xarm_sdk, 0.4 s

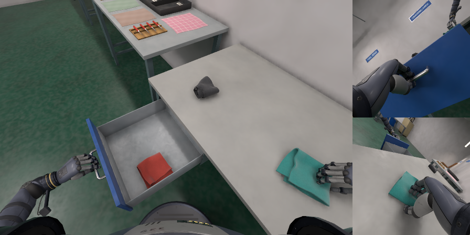R 242 -514 822, 12 21 -97, 47 85 24, 38, tips 15 20 125, 21 73 125, 4 73 125, -12 74 122, -28 76 109. L 342 348 706, 40 -65 -64, -36 53 -77, 0, tips 15 -41 124, 23 -51 124, 5 -50 123, -13 -53 121, -27 -58 109. Base. Head 0 54. Camera 125 2 1373, 59 0 -81, 0 -100 0
right.set_servo_cartesian([241.7, -513.7, 821.7, 166.1, -0.1, 150.7])
right.set_gripper_position(335)
right.move_thumb(15.2, 20.5, 124.7)
right.move_index(20.8, 73.4, 125.0)
right.move_middle(4.1, 73.4, 125.3)
right.move_ring(-12.2, 74.0, 121.8)
right.move_little(-27.8, 75.8, 109.3)
left.set_servo_cartesian([341.9, 347.7, 705.6, -130.0, -1.0, -147.3])
left.set_gripper_position(0)
left.move_thumb(14.7, -40.7, 123.5)
left.move_index(23.2, -50.9, 123.9)
left.move_middle(4.7, -49.9, 123.0)
left.move_ring(-12.7, -53.3, 121.0)
left.move_little(-27.3, -58.2, 109.2)
base.move(0.0, 0.0, 0.0)
head.move(0.0, 54.1)

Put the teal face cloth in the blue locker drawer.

right.set_servo_cartesian([244.0, -508.8, 821.6, 166.0, -0.1, 150.8])
right.set_gripper_position(218)
right.move_thumb(14.6, 27.9, 124.2)
right.move_index(21.0, 67.3, 125.0)
right.move_middle(4.1, 65.6, 125.2)
right.move_ring(-12.3, 64.7, 121.9)
right.move_little(-27.9, 67.5, 109.3)
left.set_servo_cartesian([339.9, 348.3, 710.8, -130.1, -0.9, -147.3])
left.move_thumb(21.1, -78.2, 101.7)
left.move_index(19.0, -34.4, 115.2)
left.move_middle(4.9, -44.5, 119.8)
left.move_ring(-12.0, -49.1, 119.1)
left.move_little(-27.2, -56.9, 108.9)
base.move(-0.1, 0.0, 0.0)
head.move(0.0, 53.9)
